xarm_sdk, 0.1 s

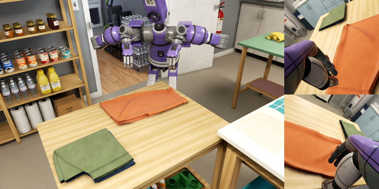R 494 -136 1001, 0 0 -100, 97 25 0, 42, tips 15 18 124, 21 75 126, 4 76 125, -13 76 121. L 496 125 1002, 0 0 -100, -97 26 0, 3, tips 14 -38 125, 21 -55 126, 4 -56 125, -12 -56 122. Base. Camera 1804 243 1590, -83 -20 -51, -20 98 -5
right.set_servo_cartesian([494.1, -136.3, 1001.0, -179.7, 0.2, 104.7])
right.set_gripper_position(371)
right.move_thumb(14.8, 18.5, 124.5)
right.move_index(21.2, 75.3, 125.9)
right.move_middle(3.6, 75.5, 125.5)
right.move_ring(-13.0, 76.1, 121.3)
left.set_servo_cartesian([495.8, 125.2, 1001.9, 180.0, 0.1, -105.0])
left.set_gripper_position(27)
left.move_thumb(14.5, -37.5, 124.8)
left.move_index(20.8, -55.4, 125.8)
left.move_middle(4.0, -55.8, 125.5)
left.move_ring(-12.4, -56.3, 121.6)
base.move(0.0, 0.0, 0.0)

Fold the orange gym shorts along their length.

right.set_servo_cartesian([493.7, -136.3, 1001.1, -179.7, 0.2, 104.8])
right.set_gripper_position(374)
right.move_thumb(14.5, 17.7, 124.5)
right.move_index(21.1, 75.4, 125.9)
left.set_servo_cartesian([495.5, 125.2, 1002.1, 180.0, 0.1, -105.0])
left.set_gripper_position(31)
left.move_thumb(14.6, -37.5, 124.8)
left.move_index(20.9, -55.4, 125.3)
left.move_middle(4.0, -56.5, 126.1)
left.move_ring(-12.4, -56.8, 121.6)
base.move(0.7, 36.3, -3.0)
